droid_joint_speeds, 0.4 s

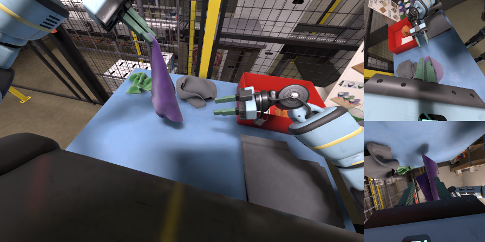R joints 79 36 -53 98 -71 57 -51, 519 -36 161, 0 91 -42, -100 -1 -1, 50. L joints 116 52 -58 94 126 -84 -75, 503 184 376, 0 -76 -65, -81 38 -44, 3. Torso joints 407. Base. Head 14 54. Camera 184 18 502, 56 14 -81, 25 -97 0

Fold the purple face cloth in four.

[0.01, -0.09, 0.00, -0.11, 0.02, 0.01, -0.05, 0.58, -0.08, -0.02, 0.11, 0.01, -0.05, -0.03, -0.50, 0.98, 0.000, 0.000, 0.000, 0.000, 0.00, 0.00]
